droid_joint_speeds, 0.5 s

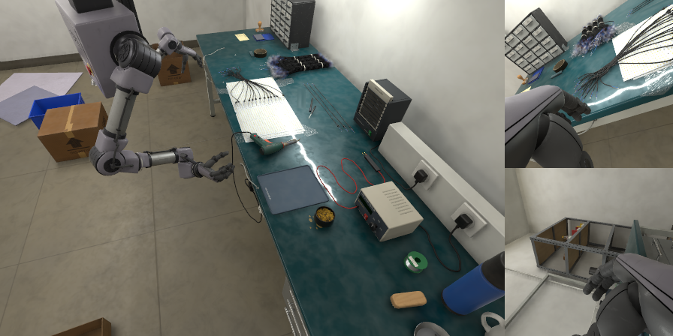R joints -44 7 111 63 78 52, 192 -443 860, 80 -29 52, -34 -94 0, 55, tips 15 12 124, 24 81 125, 5 82 125, -11 40 66, -27 37 60. L joints -1 13 129 10 -90 8, 439 310 848, 0 0 -100, -100 0 0, 96, tips 15 12 123, 26 -105 124, 5 -106 125, -16 -106 122, -40 -102 103. Torso joints 388. Base. Camera -172 -1086 1603, 41 55 -73, 80 -60 0

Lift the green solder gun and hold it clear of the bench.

[0.00, 0.00, 0.01, 0.00, 0.00, -0.01, 0.43, 0.000, 0.000, 0.000, 0.000, 0.000, 0.000, 0.000, 0.000, 0.000, 0.000, 0.000, 0.000, 0.000, 0.000, 0.000, 0.01, 0.00, 0.00, 0.00, -0.01, 0.00, 0.00, 0.000, 0.000, 0.000, 0.000, 0.000, 0.000, 0.000, 0.000, 0.000, 0.000, 0.000, 0.000, 0.000, 0.000, 0.000, 0.008, 0.000, 0.000, 0.000]
